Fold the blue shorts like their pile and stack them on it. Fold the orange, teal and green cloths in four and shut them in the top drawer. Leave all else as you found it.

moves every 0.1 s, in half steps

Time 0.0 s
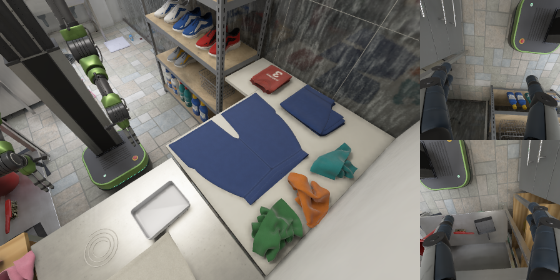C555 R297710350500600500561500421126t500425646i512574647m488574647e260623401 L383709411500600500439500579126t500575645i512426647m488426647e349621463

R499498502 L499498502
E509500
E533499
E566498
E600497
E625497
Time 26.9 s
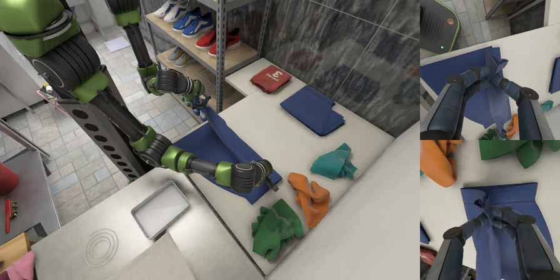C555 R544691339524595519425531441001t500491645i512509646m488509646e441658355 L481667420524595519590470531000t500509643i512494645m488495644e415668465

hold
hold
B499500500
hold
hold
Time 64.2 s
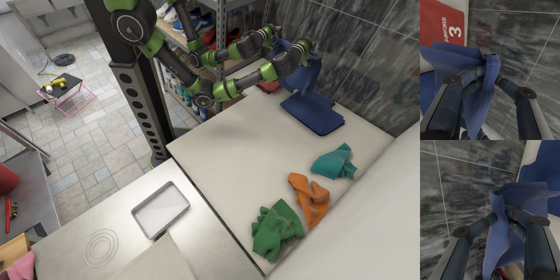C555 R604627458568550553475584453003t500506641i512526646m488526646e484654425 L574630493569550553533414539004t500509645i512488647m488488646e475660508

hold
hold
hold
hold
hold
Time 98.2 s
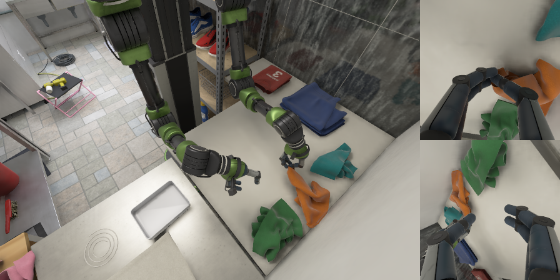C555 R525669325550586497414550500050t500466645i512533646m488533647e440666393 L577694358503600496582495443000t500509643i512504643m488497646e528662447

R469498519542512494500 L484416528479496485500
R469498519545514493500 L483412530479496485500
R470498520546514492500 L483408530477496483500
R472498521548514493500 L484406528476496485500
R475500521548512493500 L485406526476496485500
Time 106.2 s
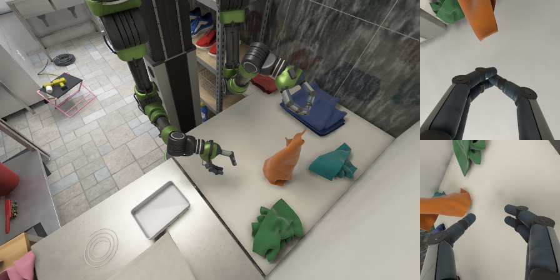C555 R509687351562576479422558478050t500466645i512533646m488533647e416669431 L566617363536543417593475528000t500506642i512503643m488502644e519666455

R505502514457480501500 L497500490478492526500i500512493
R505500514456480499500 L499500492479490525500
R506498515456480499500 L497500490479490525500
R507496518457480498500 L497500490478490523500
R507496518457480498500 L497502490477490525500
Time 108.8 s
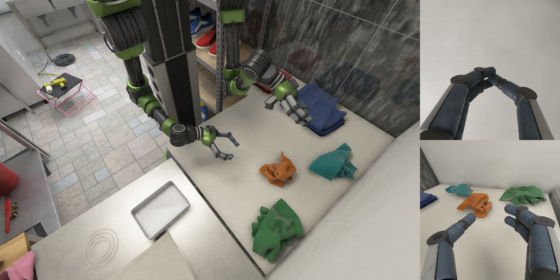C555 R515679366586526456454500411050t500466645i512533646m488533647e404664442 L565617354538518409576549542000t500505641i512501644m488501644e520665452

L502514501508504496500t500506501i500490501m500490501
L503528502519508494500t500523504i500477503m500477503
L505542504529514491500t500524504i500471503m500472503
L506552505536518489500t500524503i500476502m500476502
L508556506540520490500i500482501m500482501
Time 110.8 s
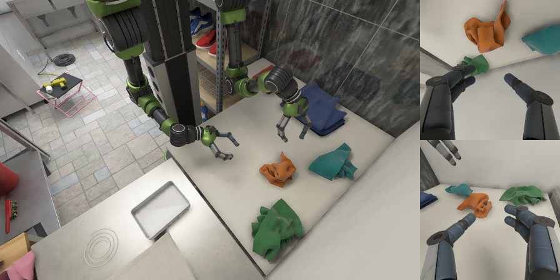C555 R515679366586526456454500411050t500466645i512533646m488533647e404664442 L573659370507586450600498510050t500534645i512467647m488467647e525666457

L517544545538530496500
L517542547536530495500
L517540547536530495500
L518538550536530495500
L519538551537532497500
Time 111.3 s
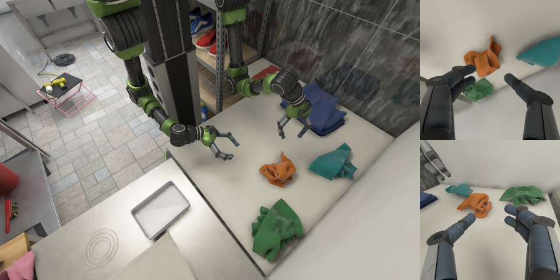C555 R515679366586526456454500411050t500466645i512533646m488533647e404664442 L576668379502596473599495488050t500534645i512467647m488467647e526666458

L522536551537532497500
L524534552535532496500
L522528548531530498500
L517524540527526497500
L513516530518520499500
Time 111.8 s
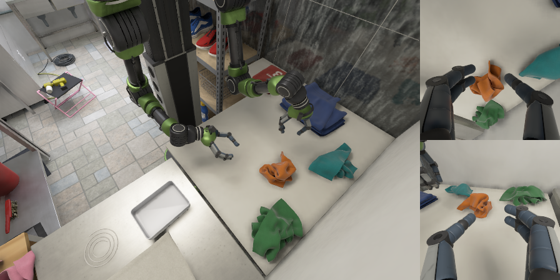C555 R515679366586526456454500411050t500466645i512533646m488533647e404664442 L580674389500600495594499467050t500534645i512467647m488467647e527666460

hold
hold
L499500504
hold
hold
L496510495500496500500t500495500i500505500m500505500
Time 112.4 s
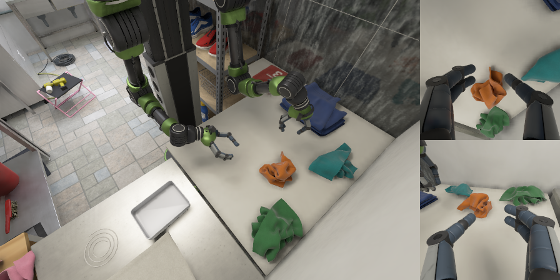C555 R515679366586526456454500411050t500466645i512533646m488533647e404664442 L581676391500600500592500462050t500534645i512467647m488467647e527666460

L495524484500494500500
L490544470500488500500t500495500i500505500m500505500
L485558459500484500500t500495500i500505500m500505500
L483566455500482500500t500494499i500505499m500505499
L485568456500482500500t500498500i500503500m500503500
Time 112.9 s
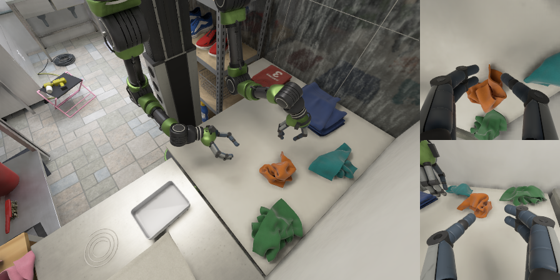C555 R515679366586526456454500411050t500466645i512533646m488533647e404664442 L579684385500600500595500469036t500527645i512473647m488473647e526666459

L489564462498482499500t500493498i500506498m500506498
L491560468498482499500t500501500i500501500m500501500
L491556476498484499500
L493552482500486500500t500503501i500498501m500498501
L495548486
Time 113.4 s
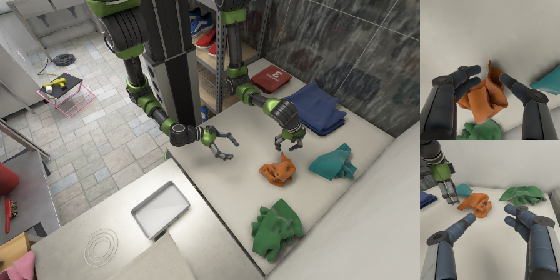C555 R515679366586526456454500411050t500466645i512533646m488533647e404664442 L578696379500600500598500480033t500526645i512476646m488476646e525666457

L497546490
L499542492
L498540493
L498536496
L498534496
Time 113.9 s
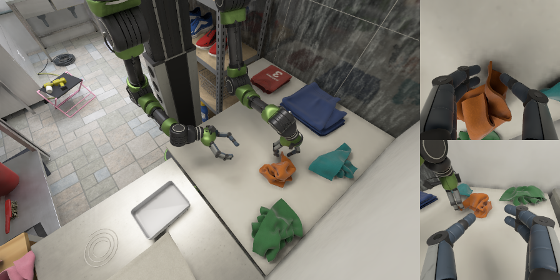C555 R515679366586526456454500411050t500466645i512533646m488533647e404664442 L577705377500600500598500482034t500526645i512475647m488475647e525666457

L498526499
L498520499
hold
hold
hold
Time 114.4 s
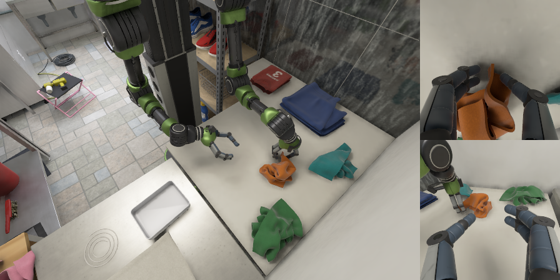C555 R515679366586526456454500411050t500466645i512533646m488533647e404664442 L577709376500600500598500482034t500526645i512475647m488475647e525666457

hold
Lt500496500i500504500m500504500
L500500503i500505500m500505500
Lt500495500i500505500m500505500
Lt500495500i500505500m500505500
Lt500496500i500505500m500505500
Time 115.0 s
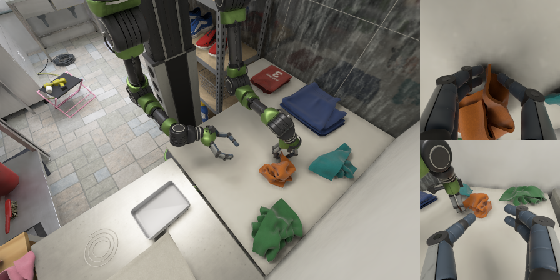C555 R515679366586526456454500411050t500466645i512533646m488533647e404664442 L577709376500600500598500482022t500520645i512481647m488481647e525666457

Lt500495500i500505500m500505500
Lt500495500i500505500m500505500
Li500505500m500505500
Lt500495500i500505500m500505500
Lt500495500i500505500m500505500
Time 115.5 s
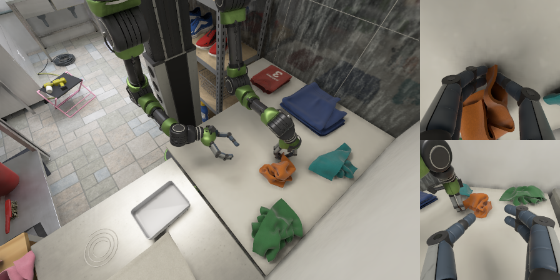C555 R515679366586526456454500411050t500466645i512533646m488533647e404664442 L577709377500600500598500482009t500514645i512488647m488488647e525666457

Li500505500m500505500
Lt500495500i500505500m500505500
Lt500495500i500506500m500506500
Lt500495500i500506500m500506500
Lt500494499i500507499m500507499
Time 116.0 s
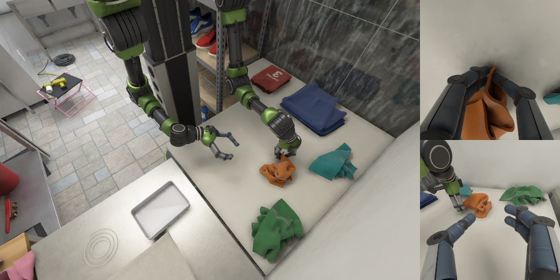C555 R515679366586526456454500411050t500466645i512533646m488533647e404664442 L577709376500600500598500482001t500511647i512493648m488492648e525666457

Lt500497499i500505499
Lt500487494i500510495m500511495
Lt500478488i500517491m500518491
Lt500471483i500523487m500524487
Li500522488
Lm500523488
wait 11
L499484502498502499500
L499468502497504498500
L499444502494506495500
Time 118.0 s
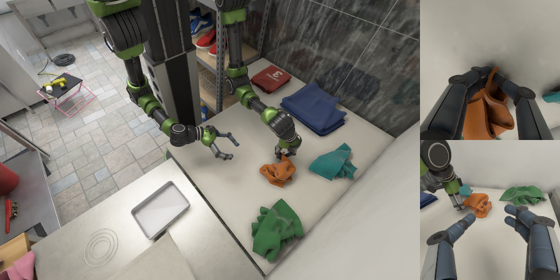C555 R515679366586526456454500411050t500466645i512533646m488533647e404664442 L577707376500600499598500481000t500509646i512495647m488494648e525666458

L499424502493506492500
L499412502492508491500
L500406500492508491500
L500404500490508493500
L500404500490508493500
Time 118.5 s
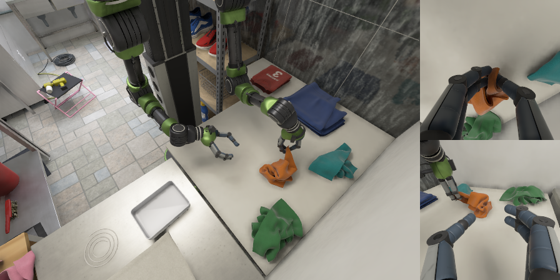C555 R515679366586526456454500411050t500466645i512533646m488533647e404664442 L578691376505600494597493477000t500509646i512495647m488494648e525666458

L499404502490508493500
L499404502492508491500
L498404503490508490500
L498404503488508489500
L498404503485508486500
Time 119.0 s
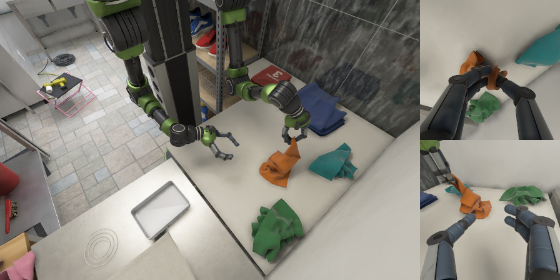C555 R515679366586526456454500411050t500466645i512533646m488533647e404664442 L578673376511599486595486472000t500509646i512495647m488494648e525665455

L498404503482508484500
L496404505481506481500
L496404505480506480500
L495404504480506480500
L495404504479506482500
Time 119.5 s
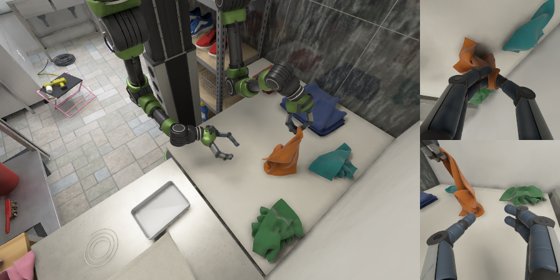C555 R515679366586526456454500411050t500466645i512533646m488533647e404664442 L577654376521594474591471471000t500509646i512495647m488494648e525665454

L498406503479506482500
L498406503480506480500
L498406503480506480500
L496406505480506480500
L495406504479506482500
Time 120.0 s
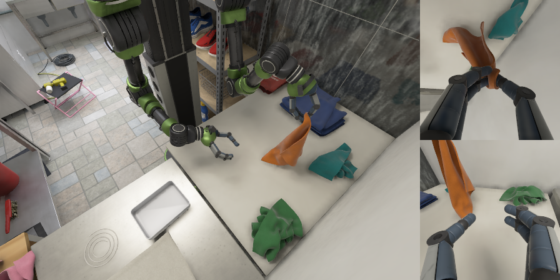C555 R515679366586526456454500411050t500466645i512533646m488533647e404664442 L577635376532586460585456472000t500509645i512495647m488494648e526664451

L495408504479506482500t500474485
L495418504482506484500
L498436503485504486500
L498458503
hold
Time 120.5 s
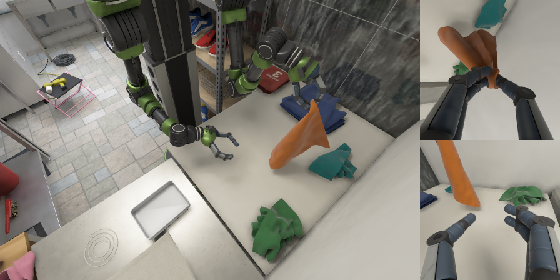C555 R515679366586526456454500411050t500466645i512533646m488533647e404664442 L577620376539577450579444475000t500508645i512495647m488494648e527662447

hold
hold
hold
hold
hold
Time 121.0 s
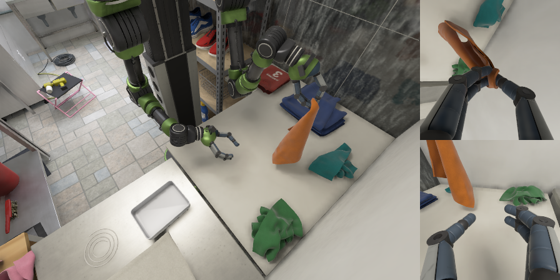C555 R515679366586526456454500411050t500466645i512533646m488533647e404664442 L577619376539577449579444475000t500508645i512495647m488494648e527662447

R504496505498502499500 L500498500497496500500
R510492510 L500498497493492502500
R520486517498504496500 L499498492488488506500
R526482522496506495500 L498498489483484510500
R530480527496506495500 L498498486482480511500
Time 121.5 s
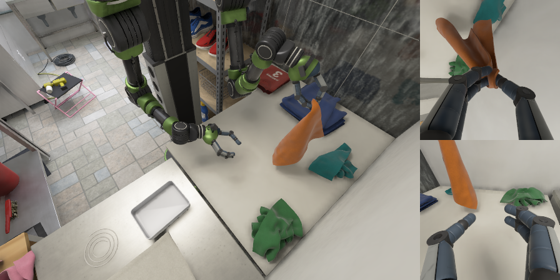C555 R517677368585524454452500412050t500466645i512533646m488533647e402664441 L577619375540575447581445482000t500508645i512495647m488494648e526662447

R531480528495506494500 L498496486480480513500
R531480528495506494500 L499496484480478513500
R531480528496506492500 L499498484480478513500
R533478529498508493500 L499498484479478512500
R533478529498508493500 L498498486479478512500
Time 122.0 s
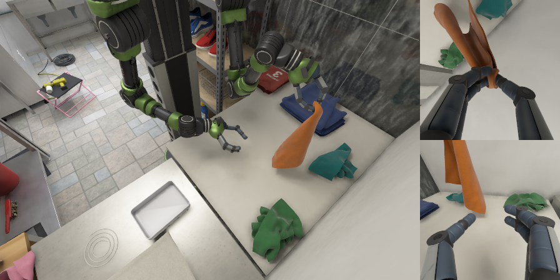C555 R524673373584520449448500414050t500466645i512533646m488533647e397664436 L577619371541571444587451502000t500508645i512495647m488494648e525661445

R533478529495506494500 L498496486479478512500
R533478529495506494500 L498496486480478513500
R533478529495506494500 L499498484480478513500
R533478529496506495500 L499498484480478513500
R533478529496506495500 L499498484479478512500
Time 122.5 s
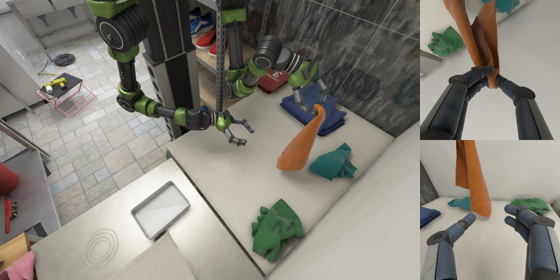C555 R530669378582515445444499417050t500466645i512533646m488533647e396665430 L577619368544567440589460521000t500508645i512495647m488494648e524660443

R533478529498508493500 L498496486480478513500
R533478529496508492500 L498496486479480515500
R531478528496506492500 L498496486480480513500
R528480523496506495500 L500498487482482511500
R523484519 L500498490486486509500
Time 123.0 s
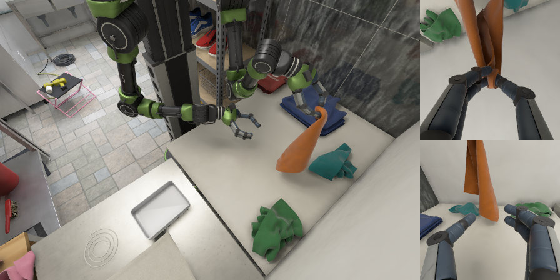C555 R537665383580510441440500420050t500466645i512533646m488533647e398666424 L577618364547563438588472538000t500508645i512496647m488494648e524659440

L501498496491490506500
R507494510498500499500
L499498502
R499498504498500499500
hold
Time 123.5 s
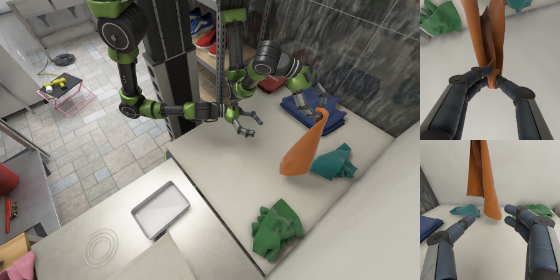C555 R539664385579509440440500420050t500466645i512533646m488533647e399667422 L577618363548562438587476543000t500508645i512496647m488494648e524659439

hold
hold
hold
hold
hold
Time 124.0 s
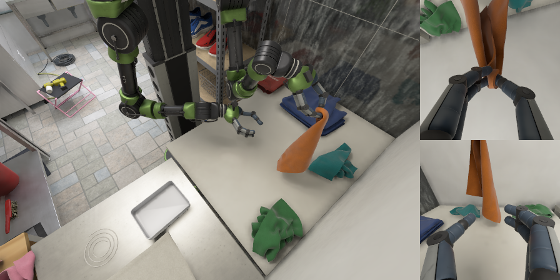C555 R539664385579509440439500420050t500466645i512533646m488533647e399667422 L577618363548562438587476543000t500508645i512496647m488494648e524659439

hold
hold
hold
hold
hold
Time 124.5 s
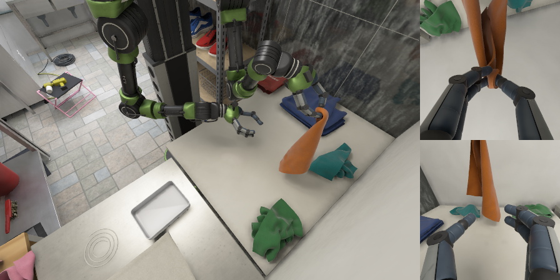C555 R538664385579509440439500420050t500466645i512533646m488533647e399667422 L577618363548562438587476543000t500508645i512496647m488494648e524659439

hold
hold
hold
hold
hold
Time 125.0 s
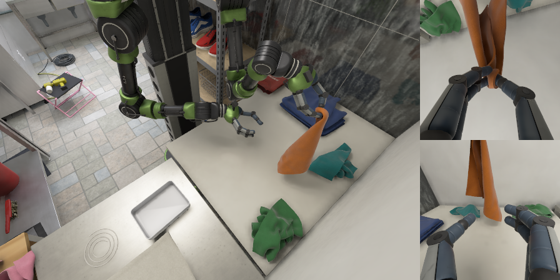C555 R538664385579509440439500420050t500466645i512533646m488533647e399667422 L577618363548562438587476543000t500508645i512496647m488494648e524659439

hold
hold
hold
hold
hold
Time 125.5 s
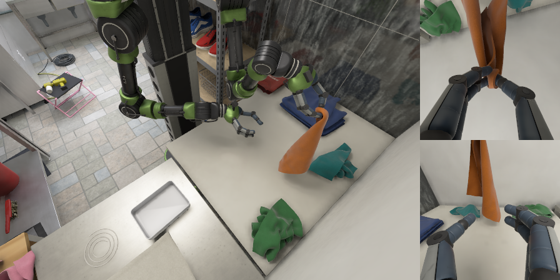C555 R538664385579509440439500420050t500466645i512533646m488533647e399667422 L577618363548562438587476543000t500508645i512496647m488494648e524659439

hold
hold
hold
hold
hold
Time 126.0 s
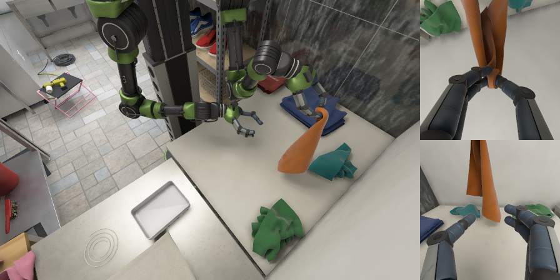C555 R538664385579509440439500420050t500466645i512533646m488533647e399667422 L577618363548562438587476543000t500508645i512496647m488494648e524659439

hold
hold
hold
hold
hold
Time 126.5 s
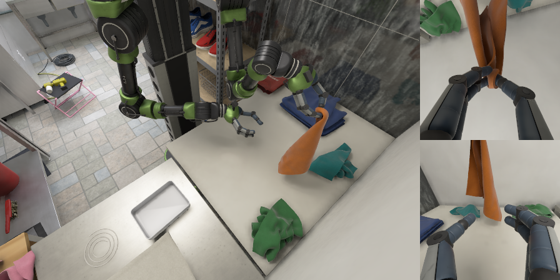C555 R538664385579509440439500420050t500466645i512533646m488533647e399667422 L577618363548562438587476543000t500508645i512496647m488494648e524659439

hold
hold
hold
hold
hold
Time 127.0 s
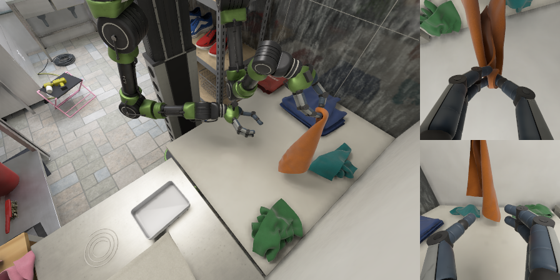C555 R538664385579509440439500420050t500466645i512533646m488533647e399667422 L577618363548562438587476543000t500508645i512496647m488494648e524659439

hold
hold
hold
hold
hold
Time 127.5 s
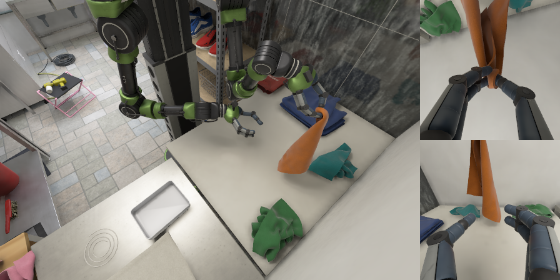C555 R538664385579509440439500420050t500466645i512533646m488533647e399667422 L577618363548562438587476543000t500508645i512496647m488494648e524659439

R502500501
R512500504
R527502507500498500500
R546506512500496500500
R563508516500494500500
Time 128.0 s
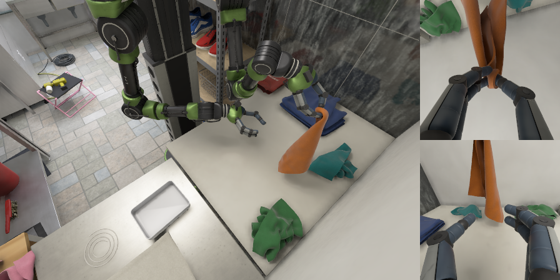C555 R543665385580509441440500420050t500466645i512533646m488533647e402667421 L577618363548562438587476543000t500508645i512496647m488494648e524659439

R574510518500492500500
R579510518500492500500
R580510519500492500500
R577510520500492500500
R567508517500492500500
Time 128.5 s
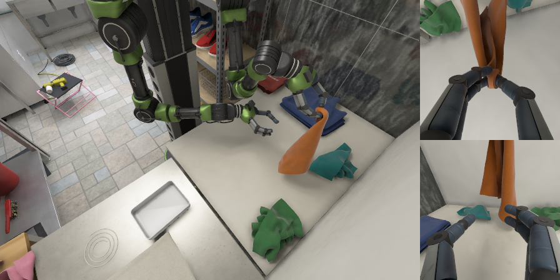C555 R559667389583508445444500417050t500466645i512533646m488533647e416670418 L577618363548562438587476543000t500508645i512496647m488494648e524659439

R552506514
R533502509
hold
R505498504500498500500
hold
